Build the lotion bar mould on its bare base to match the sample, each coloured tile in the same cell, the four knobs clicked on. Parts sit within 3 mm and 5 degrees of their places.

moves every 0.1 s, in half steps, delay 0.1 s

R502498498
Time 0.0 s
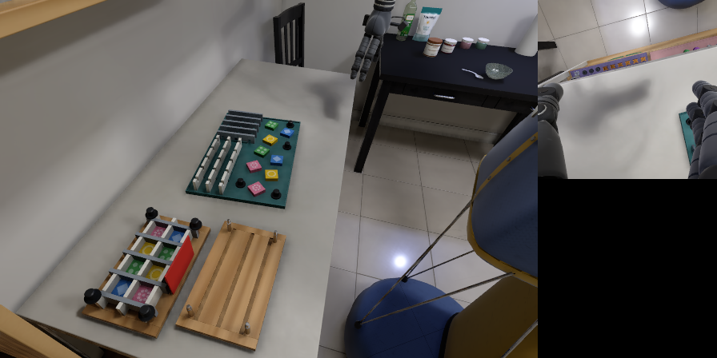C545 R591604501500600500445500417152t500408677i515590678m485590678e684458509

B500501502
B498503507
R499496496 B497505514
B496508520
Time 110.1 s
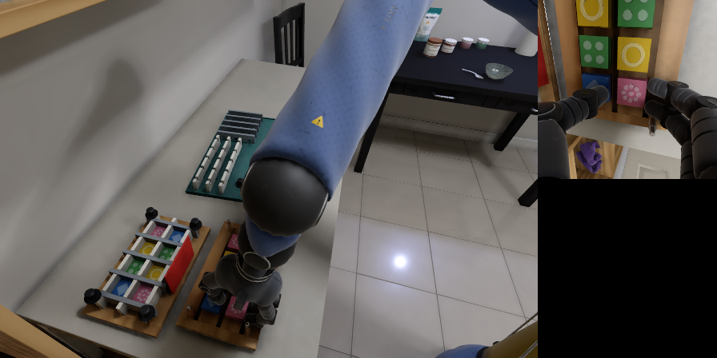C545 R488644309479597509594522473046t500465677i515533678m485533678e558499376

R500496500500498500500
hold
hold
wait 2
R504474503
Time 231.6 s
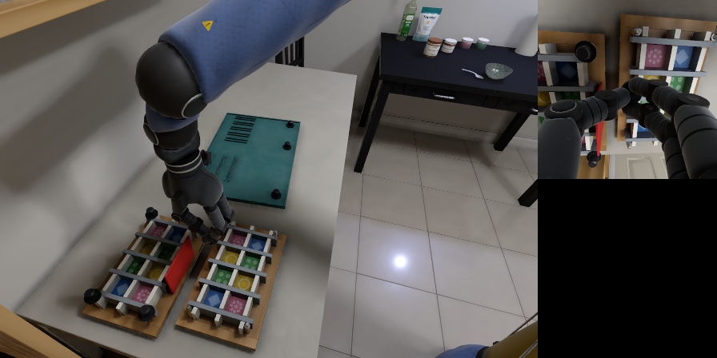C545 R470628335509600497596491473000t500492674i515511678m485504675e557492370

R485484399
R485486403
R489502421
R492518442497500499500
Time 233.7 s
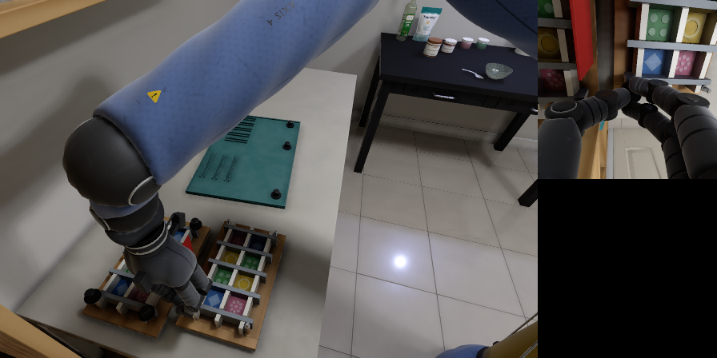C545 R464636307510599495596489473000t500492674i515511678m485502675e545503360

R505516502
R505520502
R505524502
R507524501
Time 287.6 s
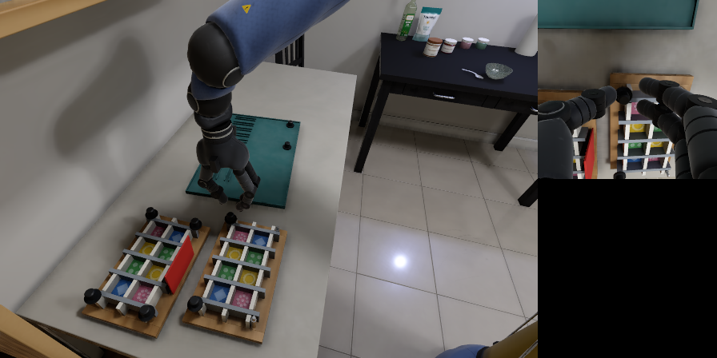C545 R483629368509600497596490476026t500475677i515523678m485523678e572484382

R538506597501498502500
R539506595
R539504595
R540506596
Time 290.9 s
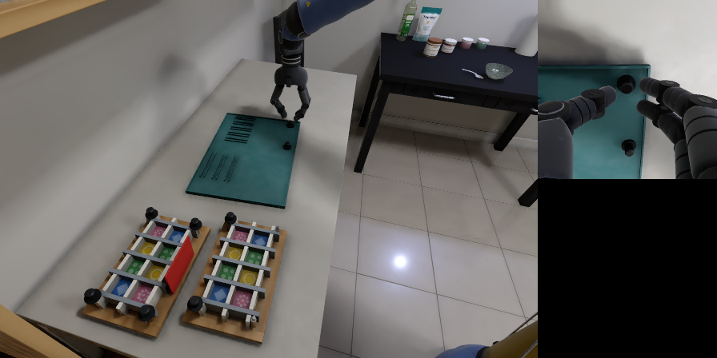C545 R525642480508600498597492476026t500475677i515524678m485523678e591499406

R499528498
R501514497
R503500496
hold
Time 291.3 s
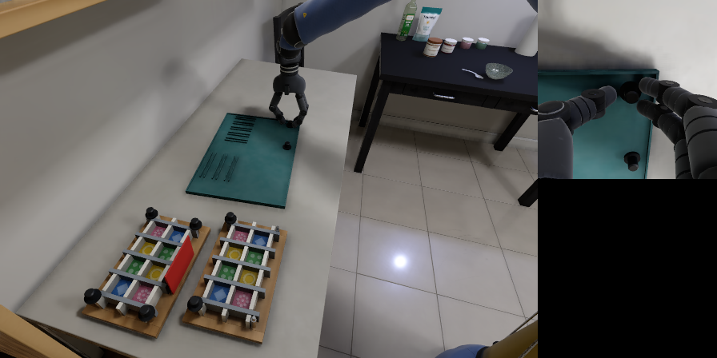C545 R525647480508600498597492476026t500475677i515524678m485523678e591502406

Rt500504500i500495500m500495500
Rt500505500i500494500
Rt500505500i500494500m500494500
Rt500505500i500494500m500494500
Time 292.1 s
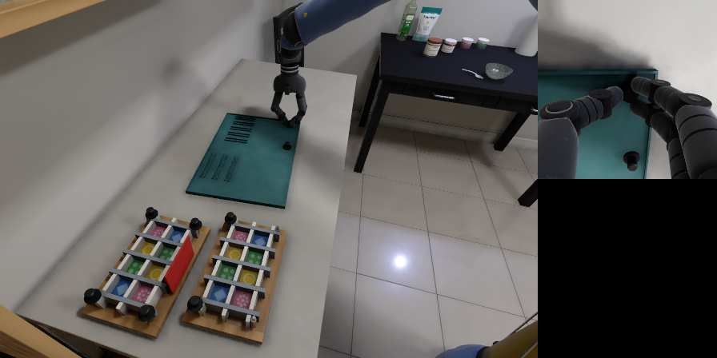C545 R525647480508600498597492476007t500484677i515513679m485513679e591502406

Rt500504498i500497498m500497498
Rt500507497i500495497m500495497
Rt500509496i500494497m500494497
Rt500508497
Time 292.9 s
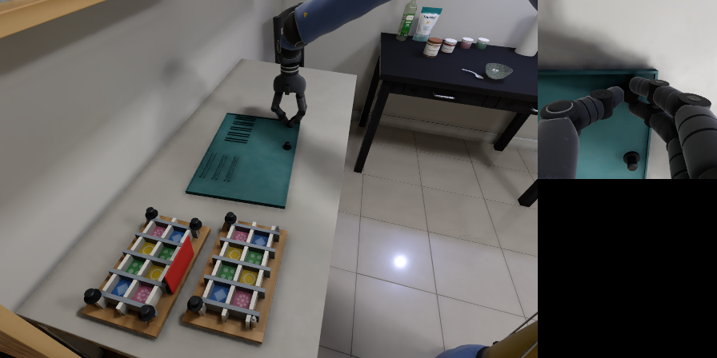C545 R525647480508600498597492476005t500485676i515512678m485512678e591502406

R501474493
R499454485
R496452464
R494464441
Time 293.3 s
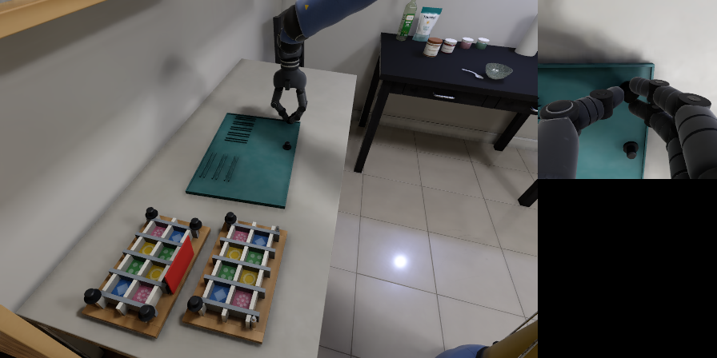C545 R524641478508600498597492476005t500485676i515512678m485513678e592498405

R490478418
R485490403
R483494395
R485492394
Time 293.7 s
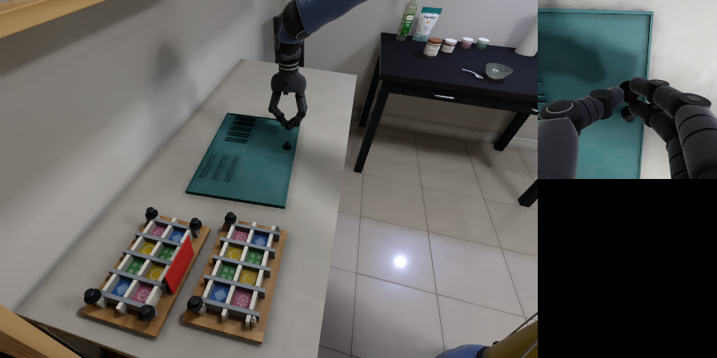C545 R521637460507600499597492476005t500485676i515512678m485513678e594488401

R486490396e498488492
R486492396
R486494396
R486494396
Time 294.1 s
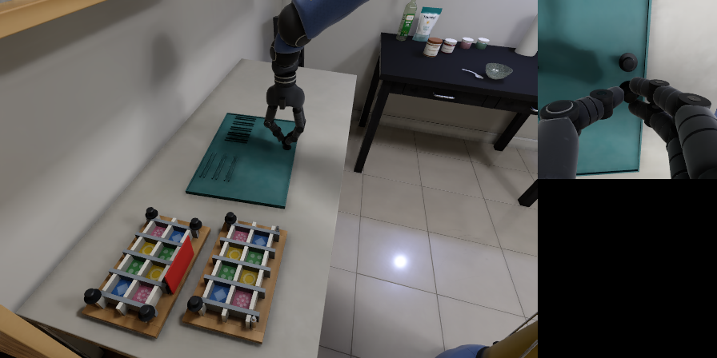C545 R517636434507600499597493476005t500485676i515512678m485512678e596480398

R486494396
R486492396
R486492396499502498500
R484492397e479510492
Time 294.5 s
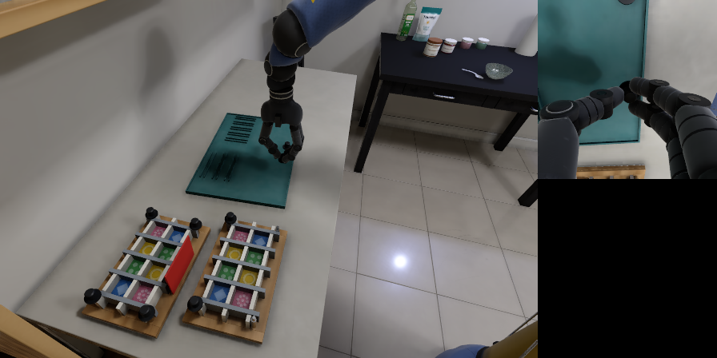C545 R514635414508600499597492476005t500485676i515512678m485512678e595477395

R486494396
R486494396
R486492396
R486492396
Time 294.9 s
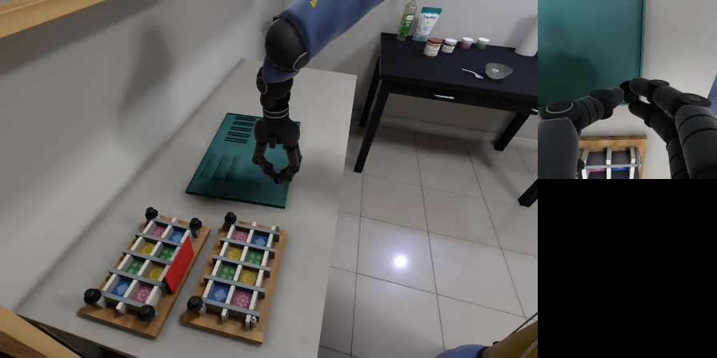C545 R510634391508600499597492475005t500485676i515512678m485512678e593476393

R486494396497500499500
R486494398
R486492400
R486492398e462528490
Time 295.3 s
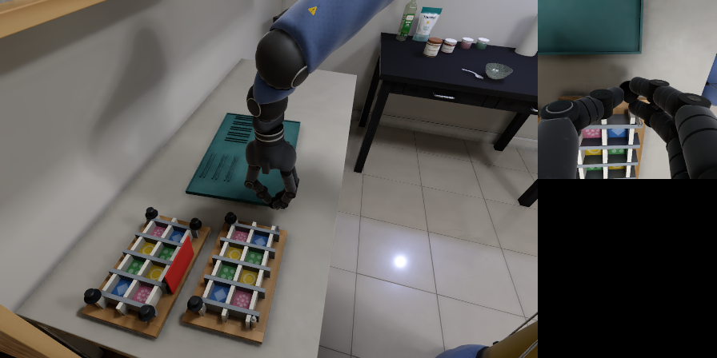C545 R506633365508600498597492475005t500485676i515512678m485512678e586478389

R486492398e460532490
R487494395
R486494398
R486492398499500498500
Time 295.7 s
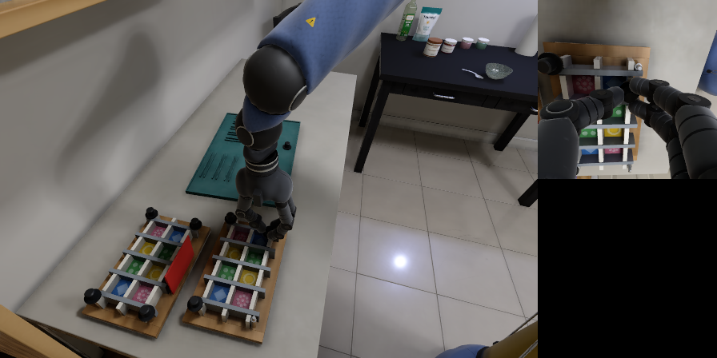C545 R503633345508600498597492475005t500485676i515512678m485512678e580482387

R486492398
R486494398
R487492400
R487492400t500508497i500496499
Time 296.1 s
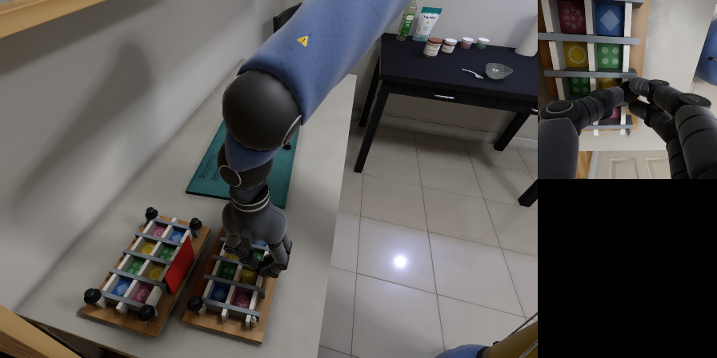C545 R499632322509600498596491475005t500485676i515512678m485512678e570489383

R490494409
R490498425
R495506452
R499514476
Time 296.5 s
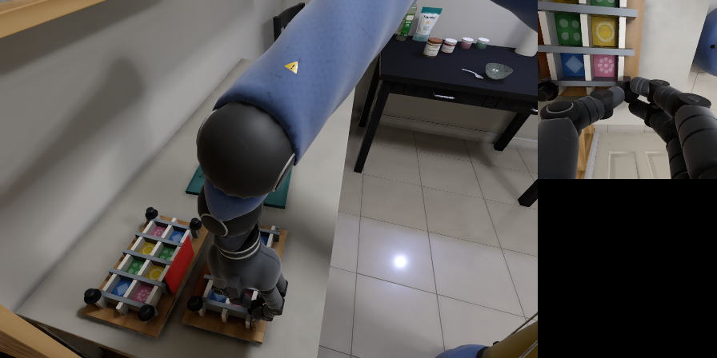C545 R496632303509600498596491475005t500485676i515512678m485513678e560498377

R502510490
hold
hold
R503496501
hold
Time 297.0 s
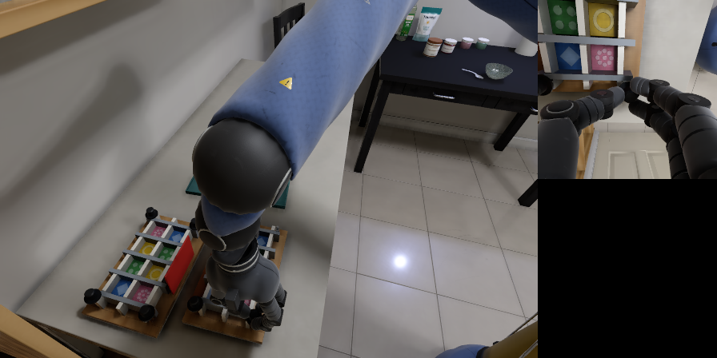C545 R496634302509600498596491475005t500485676i515512678m485513678e557501376

R504496503
hold
R504496503
hold
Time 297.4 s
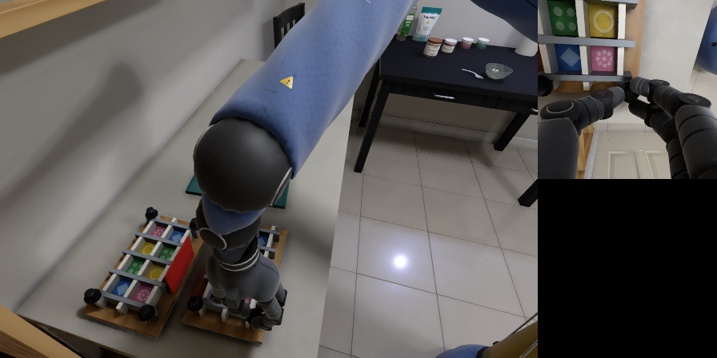C545 R496634302509600498596491475005t500485676i515512678m485513678e557501376

hold
R502496499
hold
R503498501
R505500502
R504504500
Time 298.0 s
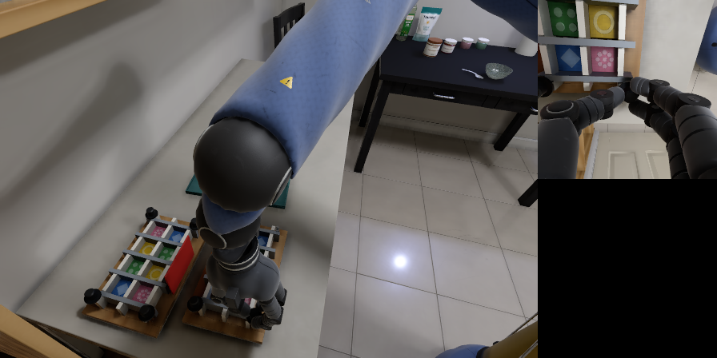C545 R496634302509600498596491475005t500485676i515512678m485513678e557501376

R503506501
R503506501
R503508501
R504512500
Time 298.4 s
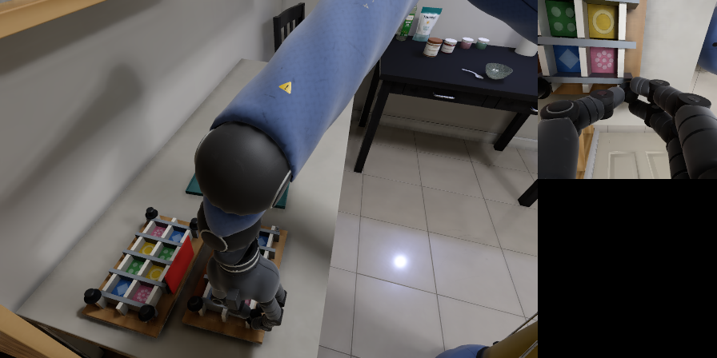C545 R496635302509600497597491475005t500486676i515513678m485513678e557501376

R504512500i500494498
R504508500
R505510502
R504516500
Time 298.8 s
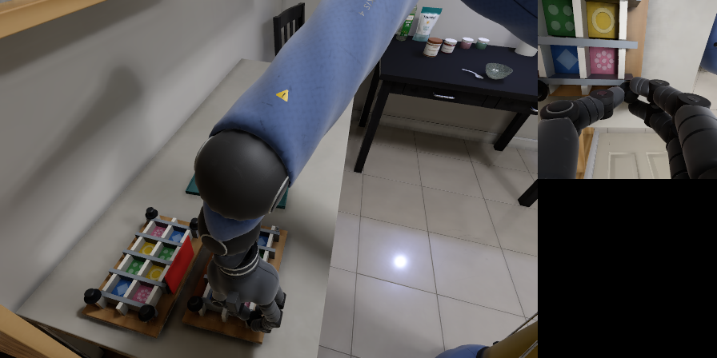C545 R496637302509600497596491475004t500485676i515512678m485512678e556503376

R504520500
R500498500
R503498501
hold
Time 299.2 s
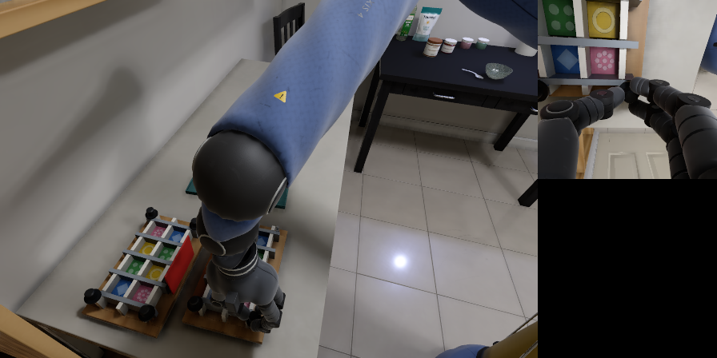C545 R495638302509600498596490475004t500486676i515512678m485513678e556503376

hold
hold
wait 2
R507496501
R507494501
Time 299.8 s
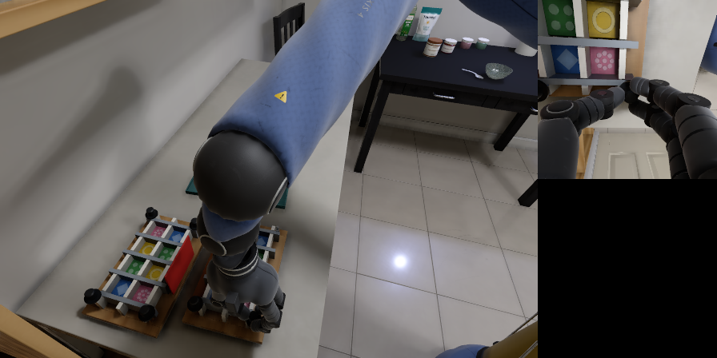C545 R496637302509600497596491475004t500485676i515512678m485513678e556503376

R505492502
hold
hold
R503496501
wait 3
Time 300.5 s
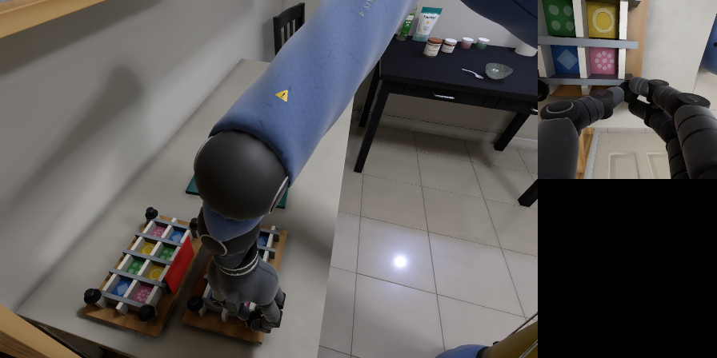C545 R496637302509600498596491475005t500485676i515512678m485512678e556503376

R503496501
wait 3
Rt500507498
Rt500503499i500497499m500497499
R505492502t500499500i500501500m500501500
Rt500498500i500502500m500502500
Rt500498500i500503500m500503500
R504494500t500497500i500504500m500504500
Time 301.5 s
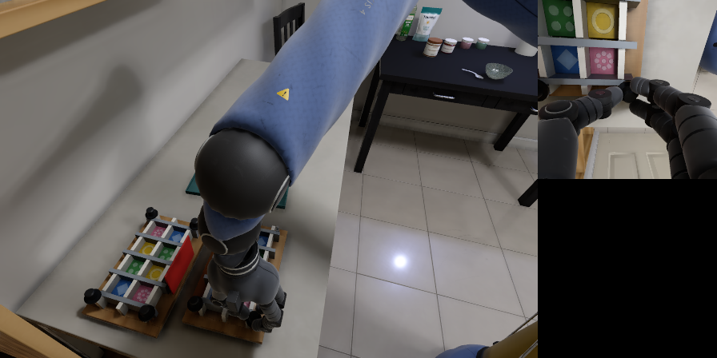C545 R496637302509600498596491475009t500482677i515513678m485514678e557502376

Rt500493500i500509500m500509500
hold
Rt500497500m500505500
hold
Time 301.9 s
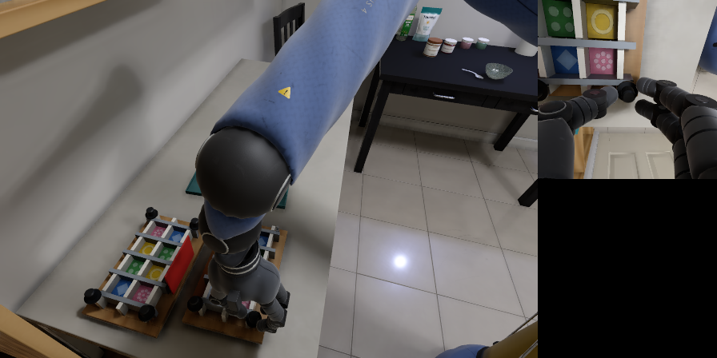C545 R496637302509600498596491475023t500476677i515521678m485522678e557502376

hold
hold
R503478507
R505462515t500499500i500501500m500501500
R509466538
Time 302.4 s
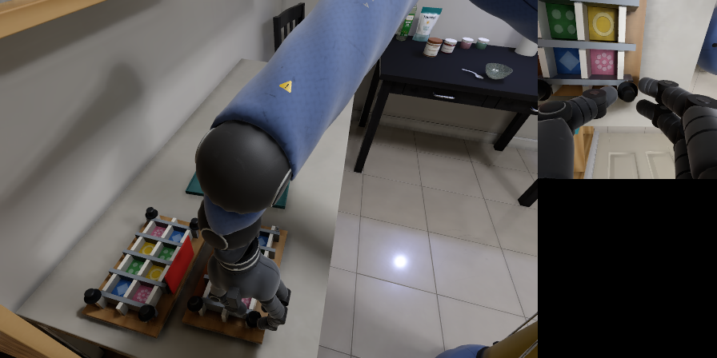C545 R496634303509600498596491475024t500476677i515522678m485523678e558501377

R512480563
R516492583
R517498596
R518500602
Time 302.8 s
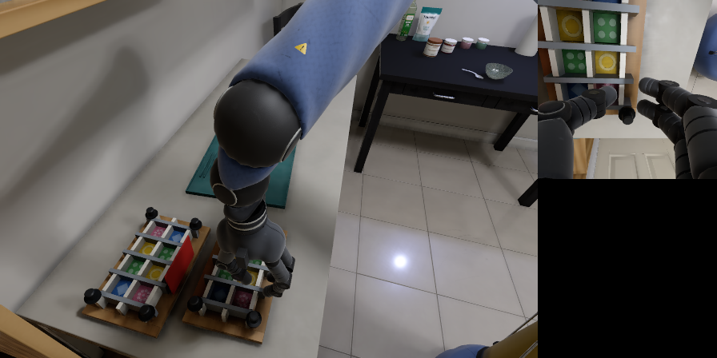C545 R499631318509600498596491475025t500475677i515523678m485524678e566492381

R518500602
R520500601
R520500601
R518500602
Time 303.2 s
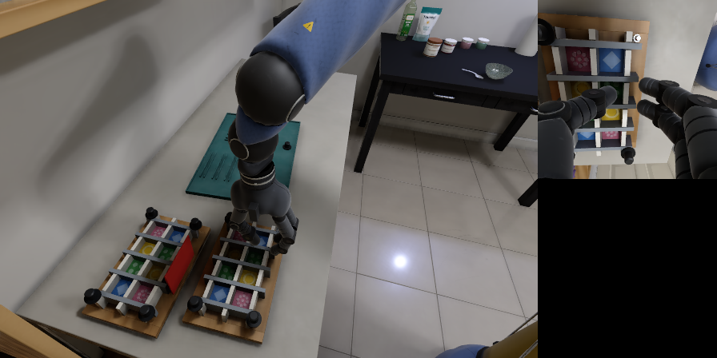C545 R502632341509600497596491476025t500475677i515523678m485524678e576484386

R518500602501500502500
R518500602
R518500602
R519500600
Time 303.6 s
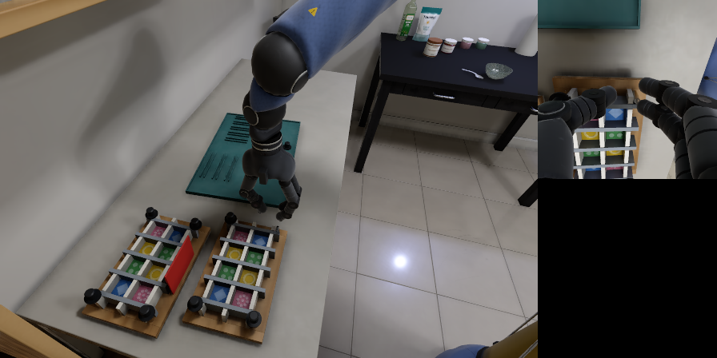C545 R507633367509600497597491476026t500475677i515523678m485524678e587478390

R517500600
R518500602
R518500602
R521500603e511510514
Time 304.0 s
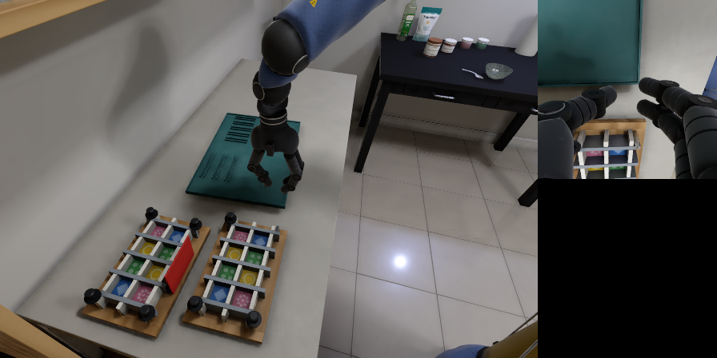C545 R510633390509600497597491476026t500475677i515523678m485524678e592475392

R520500601
R517500600
R517500600
R517502600503500501500
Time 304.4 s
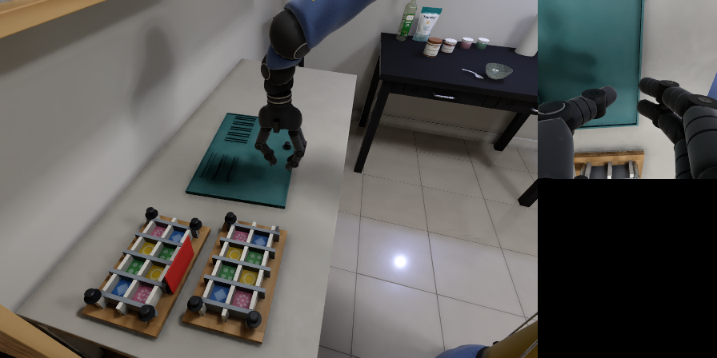C545 R514634410509600497597491475026t500475677i515523678m485524678e595476394

R517502600
R517500600
R518500598
R516500588501498502500
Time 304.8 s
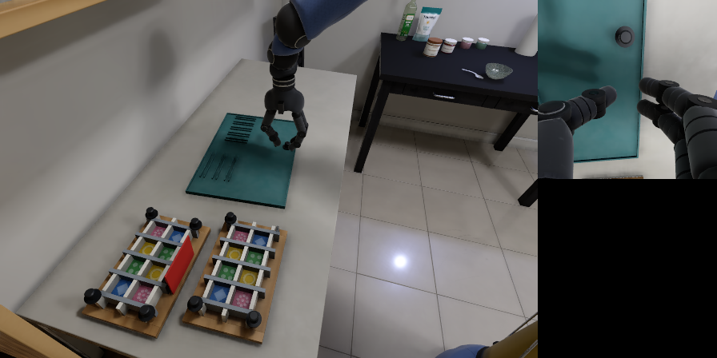C545 R518635433509600497597491476026t500475677i515523678m485524678e596478397

R513502574e491534518
R509510547503500501500
R506518522
R503512505
